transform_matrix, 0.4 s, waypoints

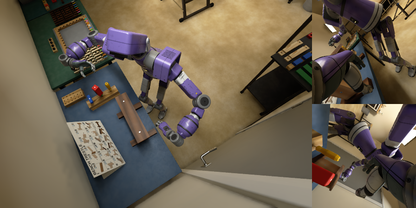R 295 -321 1114, 47 88 -5, -88 48 4, 60, tips 15 9 124, 21 85 126, 4 85 125, -12 85 122. L 354 312 902, 8 -28 -96, 50 84 -20, 63, tips 15 -8 124, 21 -86 126, 4 -86 125, -13 -86 122. Base. Camera 578 470 2111, -29 -23 -93, -49 87 -6
right matrix: -0.054 -0.878 0.475 0.295 -0.024 0.477 0.879 -0.321 -0.998 0.036 -0.047 1.114; gripper: 0.060; thumb: 0.015 0.009 0.124; index: 0.021 0.085 0.126; middle: 0.004 0.085 0.125; ring: -0.012 0.085 0.122
left matrix: -0.862 0.499 0.083 0.354 0.460 0.842 -0.281 0.312 -0.210 -0.204 -0.956 0.902; gripper: 0.063; thumb: 0.015 -0.008 0.124; index: 0.021 -0.086 0.126; middle: 0.004 -0.086 0.125; ring: -0.013 -0.086 0.122
base: 0.000 0.000 0.000

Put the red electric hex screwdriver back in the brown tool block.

right matrix: -0.051 -0.880 0.473 0.286 -0.015 0.474 0.880 -0.321 -0.999 0.038 -0.037 1.143; index: 0.021 0.085 0.125; middle: 0.004 0.084 0.126
left matrix: -0.862 0.499 0.083 0.355 0.461 0.842 -0.280 0.312 -0.210 -0.203 -0.956 0.902; index: 0.021 -0.085 0.126; ring: -0.013 -0.087 0.122
